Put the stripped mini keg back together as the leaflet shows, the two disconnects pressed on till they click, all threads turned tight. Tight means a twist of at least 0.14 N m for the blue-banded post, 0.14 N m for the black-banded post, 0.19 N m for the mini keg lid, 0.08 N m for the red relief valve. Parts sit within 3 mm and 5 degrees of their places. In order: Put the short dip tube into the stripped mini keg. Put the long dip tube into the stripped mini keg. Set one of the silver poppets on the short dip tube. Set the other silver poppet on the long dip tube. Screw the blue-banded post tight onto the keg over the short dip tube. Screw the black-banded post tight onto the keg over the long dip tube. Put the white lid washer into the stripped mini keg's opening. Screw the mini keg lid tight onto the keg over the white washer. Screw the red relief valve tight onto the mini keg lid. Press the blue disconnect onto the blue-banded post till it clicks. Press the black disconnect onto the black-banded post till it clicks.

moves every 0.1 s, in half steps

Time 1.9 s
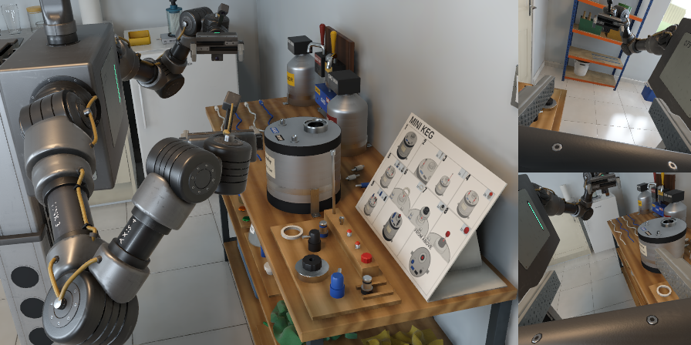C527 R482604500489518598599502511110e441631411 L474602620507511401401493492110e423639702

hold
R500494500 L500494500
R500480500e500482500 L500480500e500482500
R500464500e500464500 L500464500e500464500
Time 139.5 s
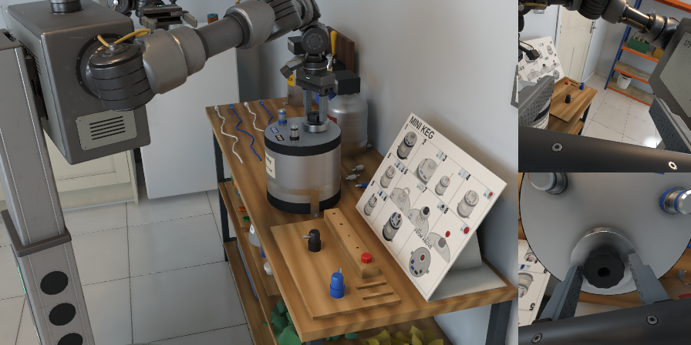C527 R537649627500600500434500575054e510566573 L444587652547511413413493452110e364623705

R500498498500382500500
R500500500500380500500
R500500500500382500500e498486498
R498500500500382500500e500496498
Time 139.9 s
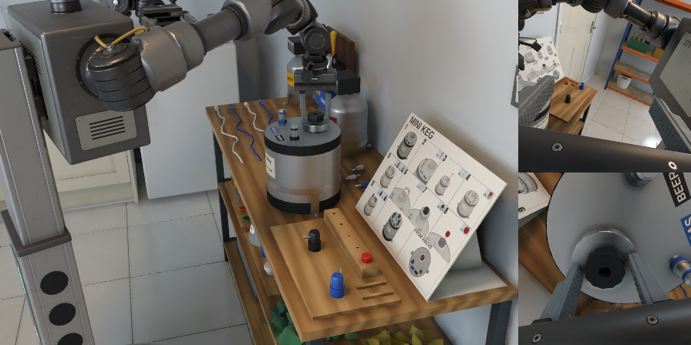C527 R537649627500600500401500510054e509561573 L444587652547511413413493452110e364623705

R500498500502380500500e502502498
R500500500500380500500e500502500
R500500498500382500500e500502502
R500500500500382500500
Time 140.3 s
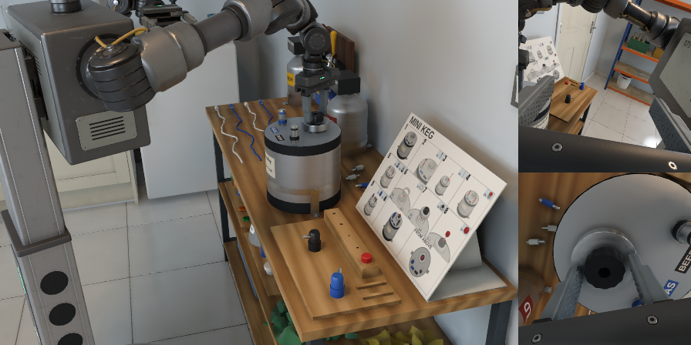C527 R537649627500600500436500423054e509561572 L444587652547511413413493452110e364623705

R500498500500382500500e500500500
R500500500500380500500
R500500498500380500500e500500500
R500498500500382500500e503502497
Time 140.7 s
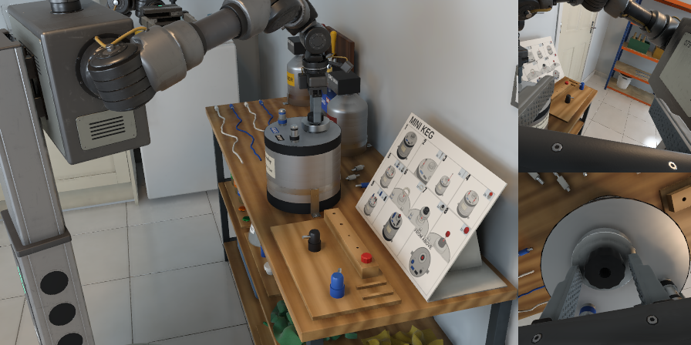C527 R537649627500600500505500400054e509560573 L444587652547511413413493452110e364623705

R500500500502394500500
R500500500500416500500e500502500
R500500498500446500460
R498502500500476500460
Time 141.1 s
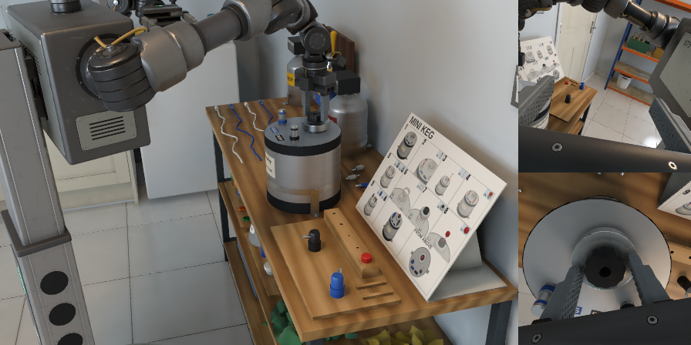C527 R537649627500600500570500429054e509561572 L444587652547511413413493452110e364623705

R502498500500494500460
R500500500500500500460
R500500500500502500490
R500500500500502500490
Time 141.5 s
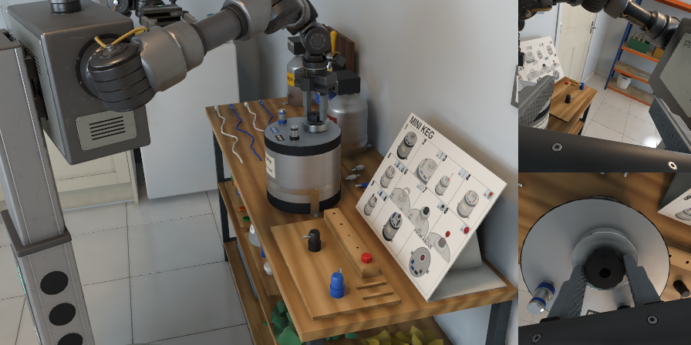C527 R537649627500600500572500431043e509561572 L444587652547511413413493452110e364623705

R500500500500526500490
R500500500500570500500
R500500500500604500500
R500500500500616500500
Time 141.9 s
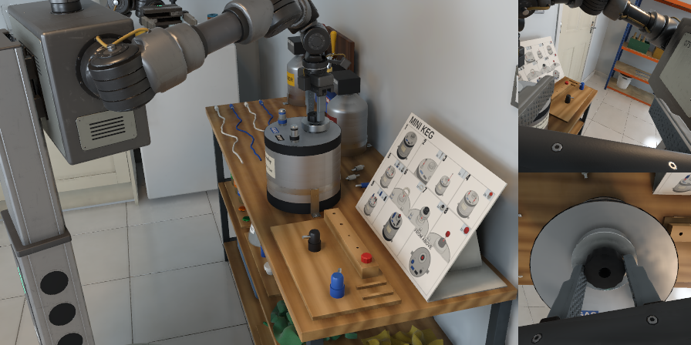C527 R537649627500600500537500407043e510564572 L444587652547511413413493452110e364623705

R500500500500618500500e502516502
R500500500500618500500e500506502
R500500500500618500500e500500500
R500500500500616500500e500502500
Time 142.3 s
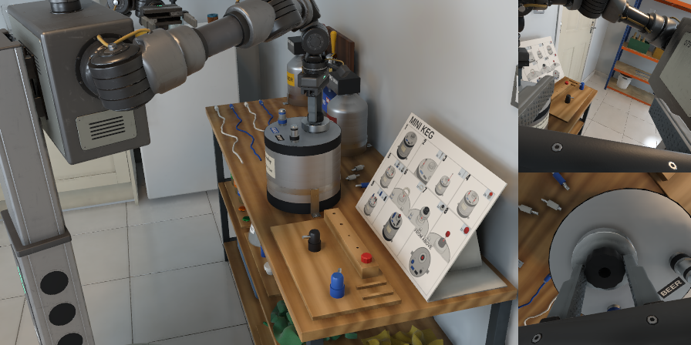C527 R537649627500600500454500411043e510566573 L444587652547511413413493452110e364623705

R500500500500618500500e500500500
R500500500500618500500e498496502
R500500500500620500500e498496502
R500500500500618500500e500502500
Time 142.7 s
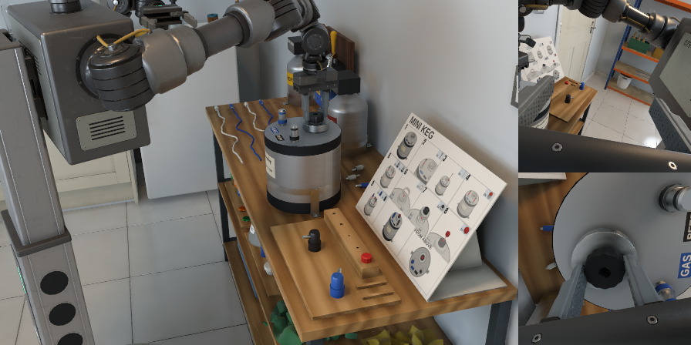C527 R537649627500600500403500477043e510566573 L444587652547511413413493452110e364623705

R500500500500618500500e500500500
R500500500500616500500e497500503
R500500500500616502500e500500500
R500500500500620500500
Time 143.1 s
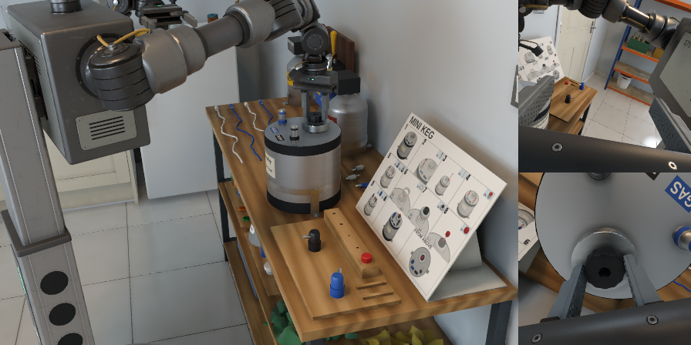C527 R537649627500600500418500557044e510566573 L444587652547511413413493452110e364623705

R500500500500610500500e502512500
R498500500500592502490
R498500500500564502490
R498500500500532500490
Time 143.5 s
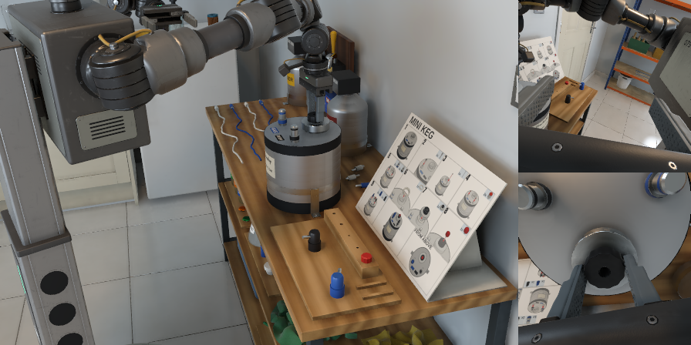C527 R537649627500600500468500595044e510568573 L444587652547511413413493452110e364623705

R500500500500510500490
hold
hold
hold
hold
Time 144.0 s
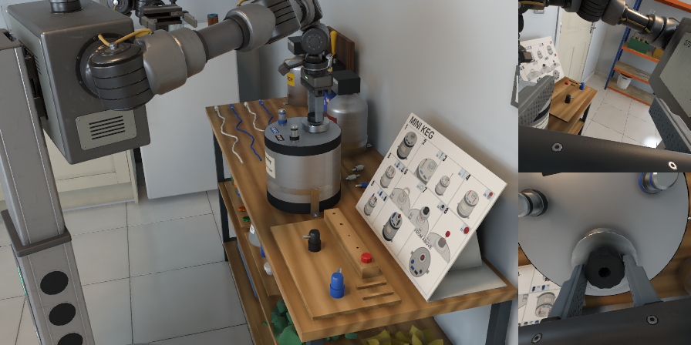C527 R537649627500600500472500596043e510569573 L444587652547511413413493452110e364623705

hold
R500500500500512500500
R500500500500524500500
R500500500500526500500
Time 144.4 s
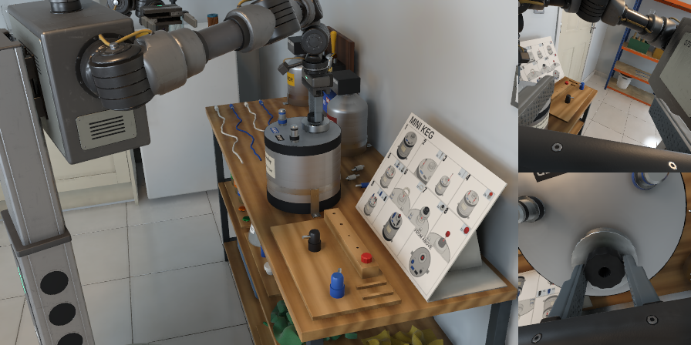C527 R537649627500600500483500599042e510569574 L444587652547511413413493452110e364623705

R500500500500520500500
R500500500500510500500
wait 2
R500500500500506500515
hold
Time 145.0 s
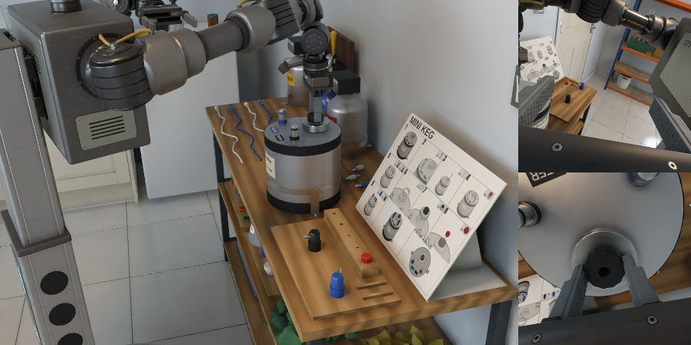C527 R537649627500600500487500599042e510570574 L444587652547511413413493452110e364623705

hold
hold
hold
hold
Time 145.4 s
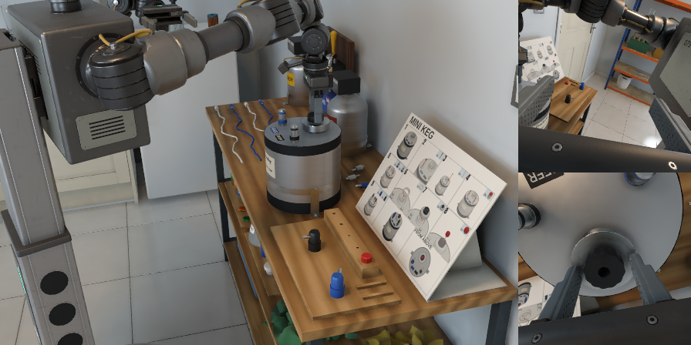C527 R537649627500600500489500599057e510570574 L444587652547511413413493452110e364623705

R498490500
R498474498
R504458480500492500500e517452471
R511446451500476500500e540430431
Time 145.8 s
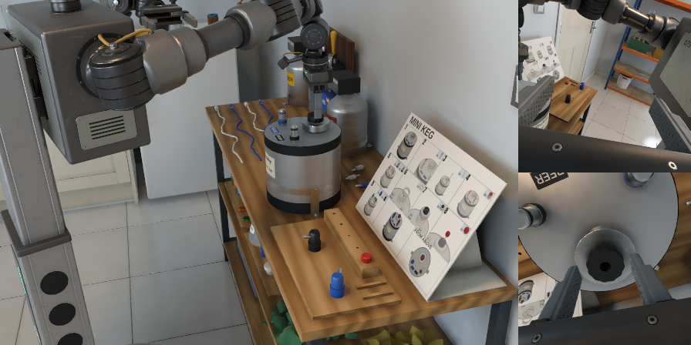C527 R537644626500600500487500599057e511565572 L444587652547511413413493452110e364623705

R517452416500458500500e555424399
R520472392502442500500
R523500376500430502481
R523522378500422502500
